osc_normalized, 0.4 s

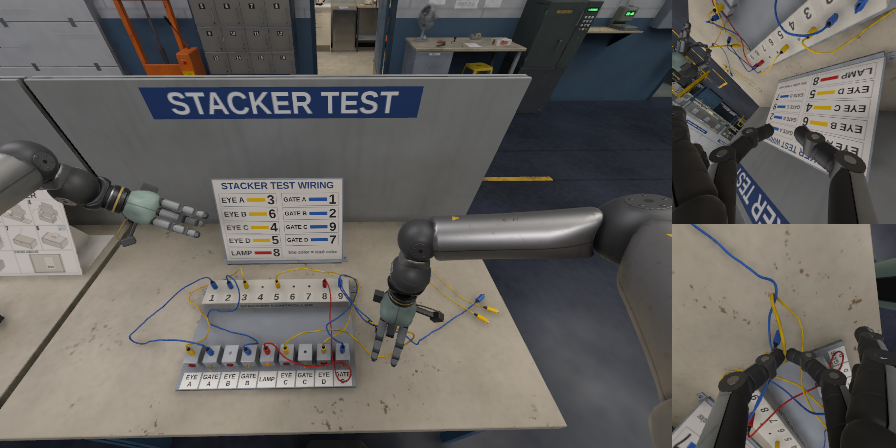R 424 -139 134, 0 1 -100, -95 32 1, 0, tips 0 -8 146, 23 84 142, 0 9 147, -23 88 141. L 615 365 314, 22 -73 -65, 61 62 -49, 23, tips 0 21 145, 23 -102 129, 0 -19 147, -23 -99 133. Base. Head 0 45. Camera 138 2 790, 70 0 -71, 0 -100 0

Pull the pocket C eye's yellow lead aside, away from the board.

[0.010, -0.054, 0.326, 0.003, -0.002, -0.093, 1.00, 0.000, 0.000, 0.000, 0.000, -0.019, 0.007, 0.000, 0.000, 0.000, 0.000, 0.000, 0.000, 0.000, 0.000, 0.000, 0.000, 0.000, 0.000, 0.64, 0.000, 0.000, 0.000, 0.000, 0.000, 0.000, 0.000, 0.000, 0.000, 0.000, 0.000, 0.000, 0.000, 0.000, 0.000, 0.000, 0.000]
